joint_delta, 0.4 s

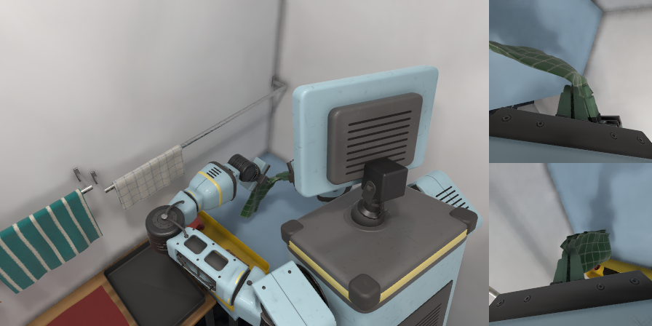R joints 40 6 -21 131 12 -96 -68, 494 -104 232, 72 30 -63, -66 -2 -75, 2. L joints 111 29 -94 103 91 -47 90, 495 -32 253, 17 -62 -76, 21 -73 64, 2. Torso joints 464. Base. Camera -122 456 1099, 60 -39 -70, -52 -85 2

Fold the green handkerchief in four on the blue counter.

R548515450505491435464501 L513525478549465512513501 B500500500
